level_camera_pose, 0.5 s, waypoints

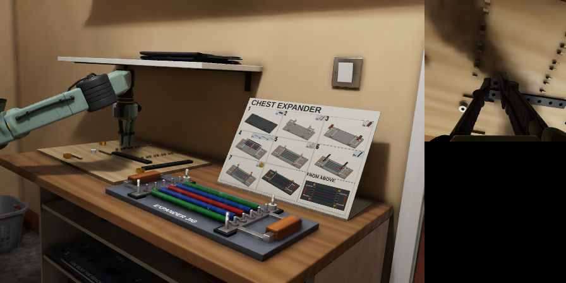R -326 297 1484, 0 100 1, 86 0 -50, 17. Base. Camera 354, 1 19 98, 100 -5 0
R419574621500600501586500450017 B500500500

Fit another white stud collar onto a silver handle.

R431573572500600500583500444009
